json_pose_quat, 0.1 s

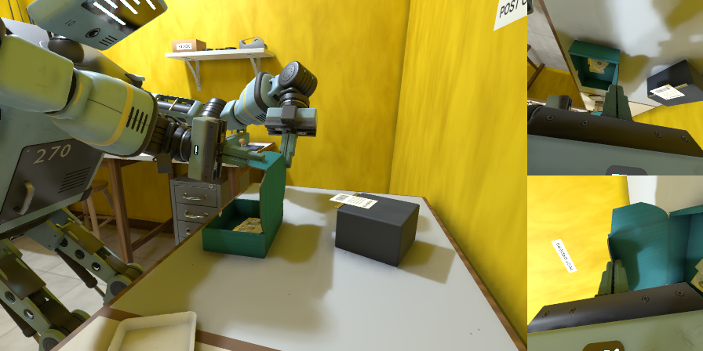R 637 -122 918, 98 -6 -17, -17 1 -99, 2. L 670 1 891, -4 -57 -82, 100 -7 0, 1. Base. Camera 763 -614 1028, -22 94 -26, 97 22 0
{"right": {"position": [0.637, -0.122, 0.918], "rotation": [0.441, -0.526, 0.555, -0.470], "gripper": 0.002}, "left": {"position": [0.670, 0.001, 0.891], "rotation": [0.204, 0.696, 0.652, -0.220], "gripper": 0.001}, "base": [0.000, 0.000, 0.000]}

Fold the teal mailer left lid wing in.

{"right": {"position": [0.639, -0.123, 0.920], "rotation": [0.403, -0.550, 0.589, -0.433], "gripper": 0.021}, "left": {"rotation": [0.203, 0.698, 0.650, -0.221], "gripper": 0.000}}
